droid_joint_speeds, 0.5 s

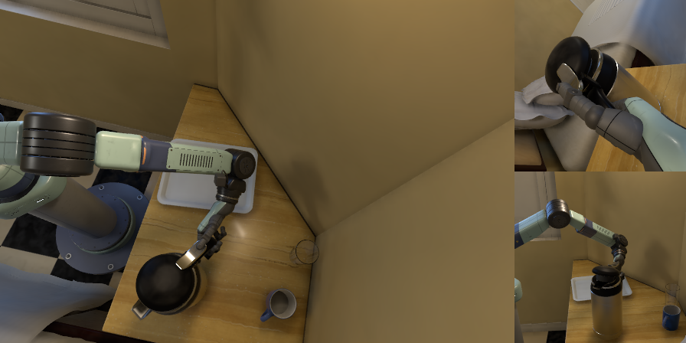R joints -44 64 25 66 98 -99 55, 540 386 239, 96 -19 -20, -25 -89 -38, 0, tips 104 56 72, 22 55 93, 5 48 87, -17 127 112, -24 37 55. Camera 613 348 983, -27 30 -92, 55 83 11

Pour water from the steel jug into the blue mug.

[-0.02, -0.13, 0.00, 0.03, -0.04, -0.05, -0.14, 1.00, 0.004, -0.002, 0.000, 0.000, 0.000, 0.000, 0.000, 0.000, 0.000, 0.002, -0.002, 0.005, 0.001, 0.002, 0.000]
